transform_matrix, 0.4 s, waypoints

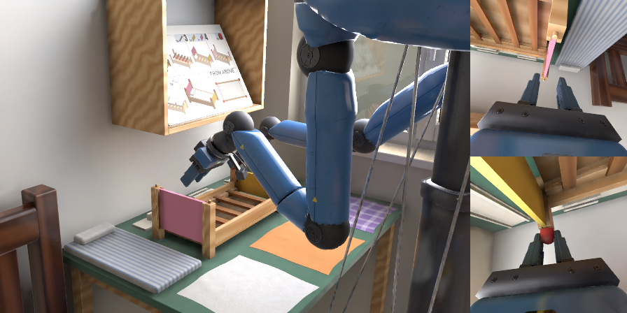R 746 106 877, 67 25 -70, -35 94 0, 25. L 425 377 960, 58 34 -75, -50 86 0, 36. Base. Camera -738 779 1399, 87 -40 -29, -41 -91 2
right matrix: -0.655 -0.347 0.672 0.746 -0.240 0.938 0.250 0.106 -0.717 0.002 -0.697 0.877; gripper: 0.025
left matrix: -0.643 -0.504 0.576 0.425 -0.376 0.864 0.336 0.377 -0.667 -0.001 -0.745 0.960; gripper: 0.036
base: 0.000 0.000 0.000

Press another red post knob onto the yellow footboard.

right matrix: -0.662 -0.344 0.666 0.741 -0.245 0.939 0.241 0.103 -0.708 -0.003 -0.706 0.872; gripper: 0.000
left matrix: -0.643 -0.504 0.577 0.426 -0.375 0.864 0.336 0.377 -0.667 0.000 -0.745 0.960
